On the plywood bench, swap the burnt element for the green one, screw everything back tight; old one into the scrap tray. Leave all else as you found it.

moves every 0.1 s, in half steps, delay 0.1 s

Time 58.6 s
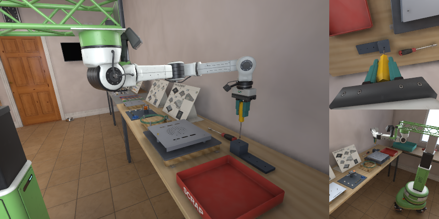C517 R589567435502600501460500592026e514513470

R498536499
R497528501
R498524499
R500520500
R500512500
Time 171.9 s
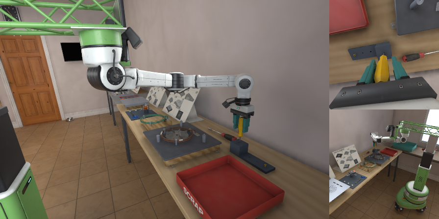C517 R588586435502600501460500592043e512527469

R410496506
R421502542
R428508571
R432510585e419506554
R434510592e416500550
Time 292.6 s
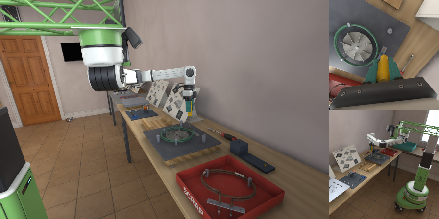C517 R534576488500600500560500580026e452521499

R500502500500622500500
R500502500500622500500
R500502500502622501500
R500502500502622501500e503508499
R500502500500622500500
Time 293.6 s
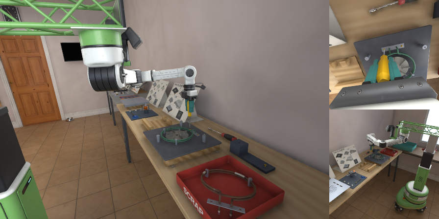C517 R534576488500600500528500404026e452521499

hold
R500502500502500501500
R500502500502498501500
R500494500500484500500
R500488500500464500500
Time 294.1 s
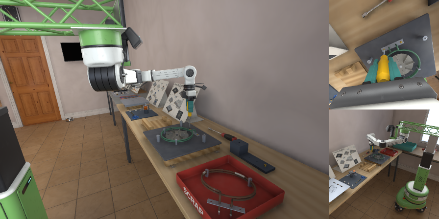C517 R534576488500600500518500402026e452521499

R500488500500430500500
R500494500502398501500e503508499
R498500499502384501500
R499500497500382500500e503506499
R498498499500382500500
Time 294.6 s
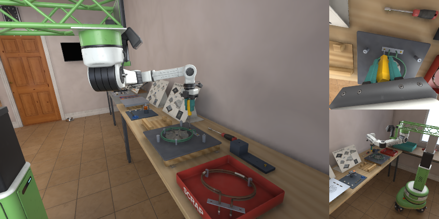C517 R534574488500600500577500436026e453523499

R500498500500382500500
R500500500500380500500
R500500500500380500500e501512498
R498500499500382500500
R498500499500382500500
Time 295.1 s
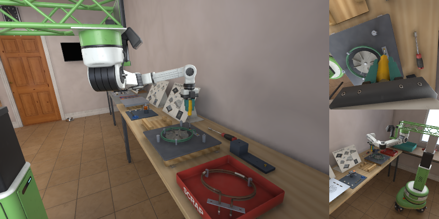C517 R534575488500600500592500539026e453527498

R501500498500380500500e501518496
R501498498500380500500
R501498498500382500500
R500500500500382500500e504518495
R500500500500382500500
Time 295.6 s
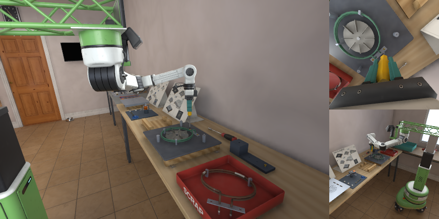C517 R534574488500600500507500600026e453532497

R500498500500382500500
R501500498500380500500e506522494
R501500498500380500500
R501500498500382500500
R500498500500382500500e506516494
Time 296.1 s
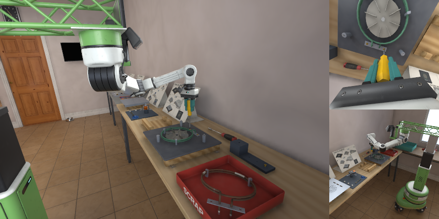C517 R534575488500600500414500552026e455538495

R500500500500384500500e502496501
R499498502500386500500e499494502
R500500500500386500500e497490503
R500500500501390498500e497498501
R500504500501428498500
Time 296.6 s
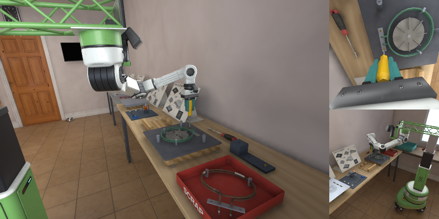C517 R534575488500600500419500441026e455538495

R500510500500482500500e495494503
R500508500500540500500e489452515
R500506500500584500500e486440518
R500502500500608500500
R501502498502614501500e498476506
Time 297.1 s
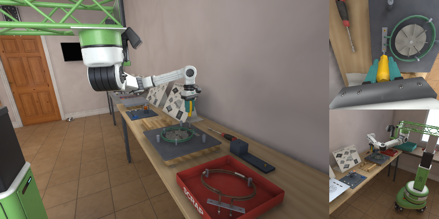C517 R534576488500600499414500449026e453532497

R499502497500614500500
R498502499500614500500e499482504
R498502499500614500500
R500502500500612500500e497484503
R500502500500612500500
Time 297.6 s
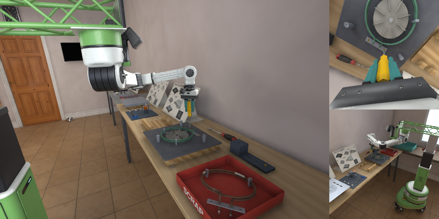C517 R534576488500600500413500549026e453526498

R500502500500614500500
R500502500502614501500e501484503
R500502500502612501500
R500502500500612500500
R500502500500614500500
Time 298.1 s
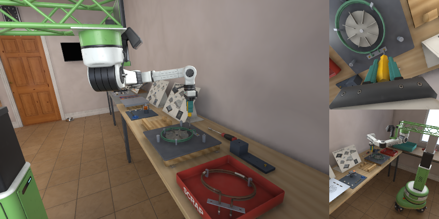C517 R534576488500600500498500600026e452523499

R498502499500614500500
R498502499500614500500
R500502500500612500500
R500502500502612501500
R500502500502614501500
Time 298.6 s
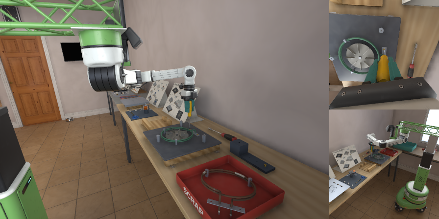C517 R534576488500600500586500552026e452522499

R500502500500614500500
R500502500500612500500
R500502500500612500500
R500502500502614501500
R500502500502610501500
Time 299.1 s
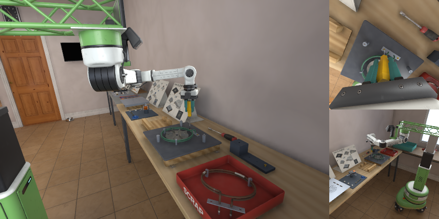C517 R534576488500600500588500452026e452521499

R500502500500576500500
R500502500500534500500
hold
hold
R500502500500522500500e501512498
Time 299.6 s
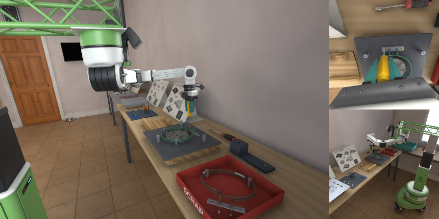C517 R534576488500600500551500414026e452521499

R500502500500536500500
R500502500500528500500
hold
hold
R500502500500486500500
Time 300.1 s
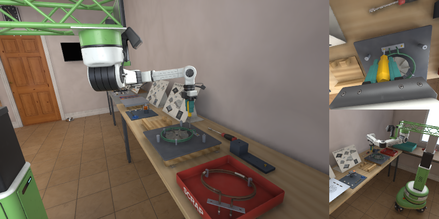C517 R534576488500600500538500407026e452522499

R500500500500470500500
R500486500500474500500
R501464498e502496501
R504434495e513490500
R510420489e523486499
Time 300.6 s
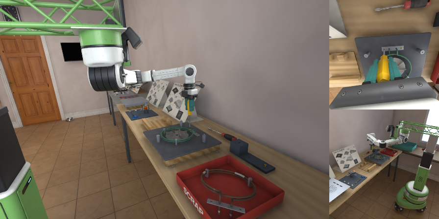C517 R534573488500600500551499414026e452522499

R534440467502500501500e552490494
R559474442502502501500e573496488
R574494428500506500500e590494481
R575496426500506500500e590492477
R576498424500504500500e589486472
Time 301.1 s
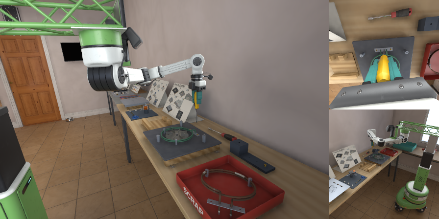C517 R545561477500600500549500413026e467520497

R577498424501504498500e586474469
R577498424501506498500e581472465
R576496424498506499500e583480458
R575498426500506500500e583488452
R575500426e581494446
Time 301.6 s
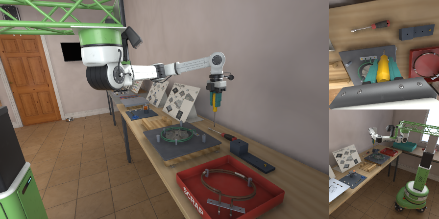C517 R566560457500600500545500411026e491514488

R577496424501504498500e578490441
R575498426499506497500e576492436
R562508438e558498445
R547520454501504498500
R525526476
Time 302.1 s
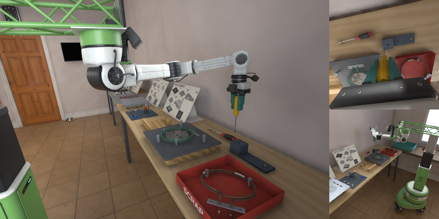C517 R587562437500600500541500409026e513513470

R507524492
R500518500
R500510500
R500504500
hold
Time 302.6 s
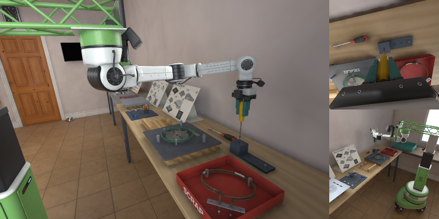C517 R589567435501600500540500408026e514515469

hold
hold
hold
R498516499
R498534499499498502500
R498536499
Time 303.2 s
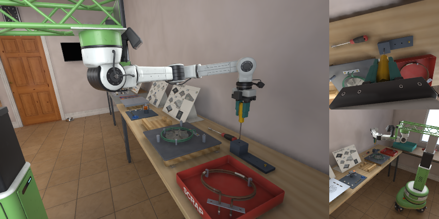C517 R589571435500600500540500408026e514518469

R498528499500500500500
R499524502
R500522500
R500512500
hold
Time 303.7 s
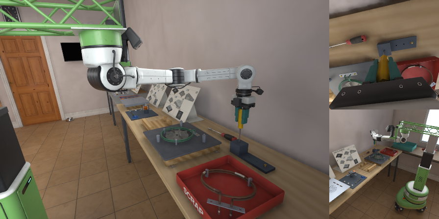C517 R589576435500600500540500408026e513521469

R500506500
hold
hold
R499500497
R499498497
R501502498
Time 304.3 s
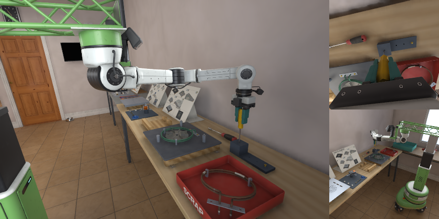C517 R589576435500600500540500408026e513521469

R500508500
hold
hold
R500498500
hold
R500504500
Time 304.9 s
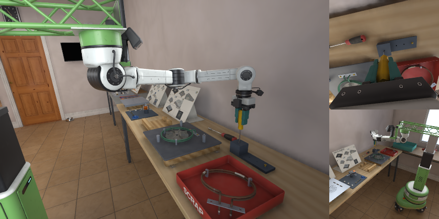C517 R589577435500600500540500408026e513522469

R498524499
R498544499e499518497
R500544500e499516497
R500530500500500500517
R500514500
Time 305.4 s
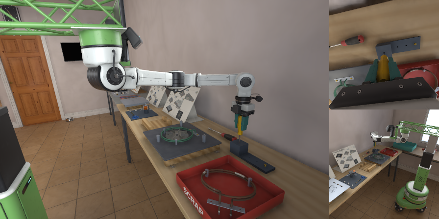C517 R589586435500600500540500408026e513525468

hold
hold
hold
hold
hold
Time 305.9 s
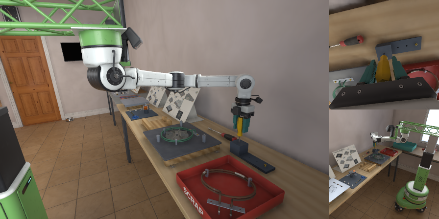C517 R589587435500600500540500408043e513526468

hold
hold
hold
hold
R498464499
R498426499
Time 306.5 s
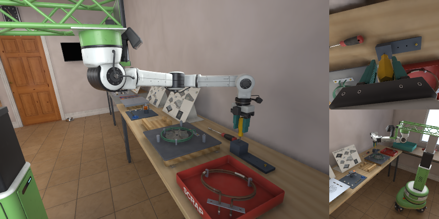C517 R589586435500600500540500408043e513526468

R500408500
R497416503
R481438527e482466523
R461462555e458478545
R450482574501496498500e441492557
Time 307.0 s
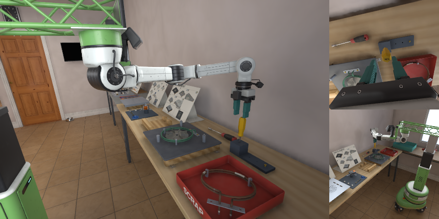C517 R587567437500600500540500408043e512516471

R449492578501492496474e435502557
R460498577503482490500e434502552
R473504571505472485500
R485508565505464478500
R492512563504458474500
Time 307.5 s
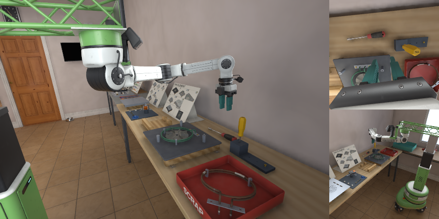C517 R576565457507600503552499414030e495516485

R495512559503454472500
R498512558502454469500
R498512558500454468500
R497514560498454468500e439530520
R497512560495456465500e440532516
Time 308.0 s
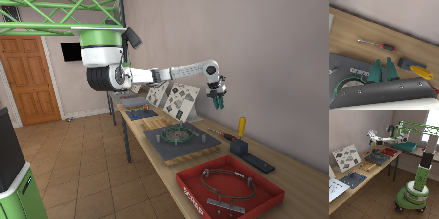C517 R575568473530594513580483442017e479523493

R498512558493458464500
R498512558491458463500
R498510558489460463500
R496510558485462461500
R496510558483462461500
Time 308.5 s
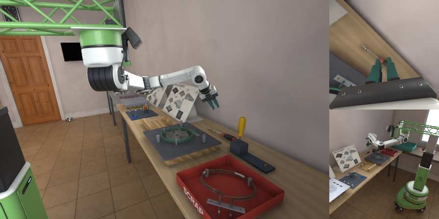C517 R574572489552582523585452478017e463534495

R496510558483464461500
R497510560481466460500
R495510559480468460500
R495508555479472462500
R498504533487482475500
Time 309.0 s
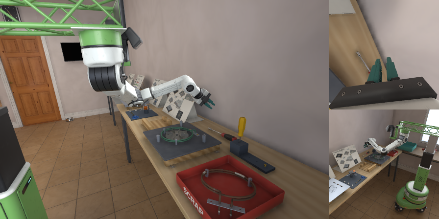C517 R573574505571564531563424514017e450553490

R499502510
R500500500
hold
hold
hold
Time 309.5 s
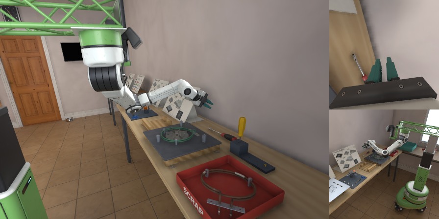C517 R573575509575557533553418523017e447558487

B499503500
B498505500
B497507500
B496509500
B495511500
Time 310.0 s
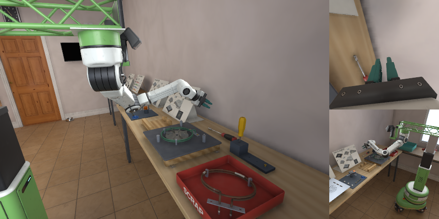C517 R571575511575558533553418523017e446558488

B494513500
B493515500
B492517500
B491519500
B491521500
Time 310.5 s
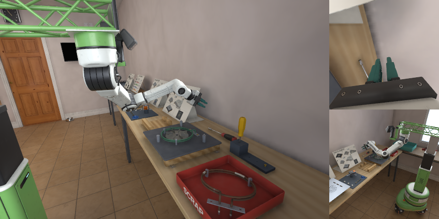C517 R564575517575558533553418523017e439558494

B490523499
B489525499
B488527500
B487528500
B486529500
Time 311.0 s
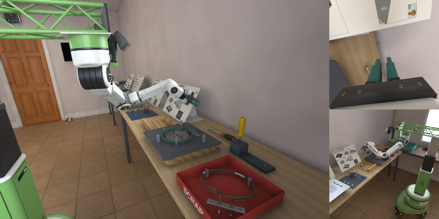C517 R552575528575558533553418523017e426558506

B486531500
B485533500
B484535500
B484536500
B484537500
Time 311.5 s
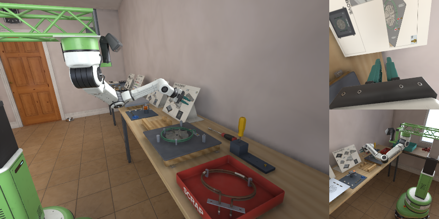C517 R536575542575558533553418523017e411558519

B483539500
B482540499
B481541499
B481542500
B481543500
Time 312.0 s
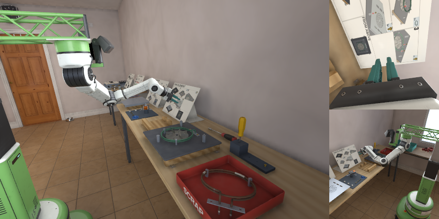C517 R518575558575558533553418523017e393558535

B480544500
B480545500
B479546500
B479546500
B479546499
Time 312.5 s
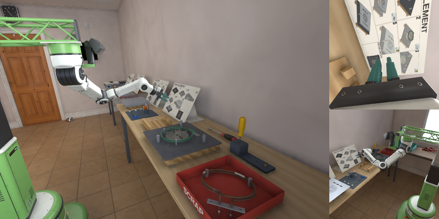C517 R500575574575558533553418523017e377558550

B479547499
B479548500
B478548500
B478548500
B478549500
